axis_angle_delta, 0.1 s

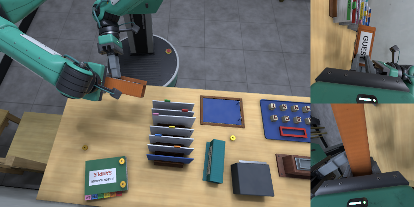R 565 -72 179, -48 12 -87, 84 -23 -50, 43. L 550 -32 210, 88 13 -46, 48 -11 87, 18. Base. Camera 919 106 768, -41 -1 -91, 2 100 -2

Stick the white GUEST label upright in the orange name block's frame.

right position: -0.2 0.3 0.1; rotation: -0.11 -0.31 0.95 0.4; gripper: 3.6
left position: 0.1 -0.2 -0.1; rotation: -0.16 0.26 -0.95 0.6; gripper: 1.8
base: 0.0 0.0 0.0
